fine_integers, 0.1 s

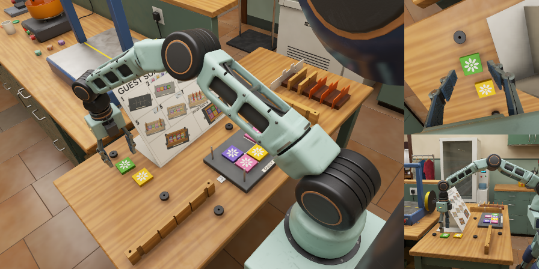R 654 139 64, 0 0 -100, -10 -100 0, 74. Base. Camera -51 341 774, 56 -44 -70, -69 -72 -10
65410,13947,6396,-31370,1550,-4,7407,0,0,0

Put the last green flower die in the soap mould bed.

65439,13868,5969,-31370,1555,-50,7404,-12,3,0
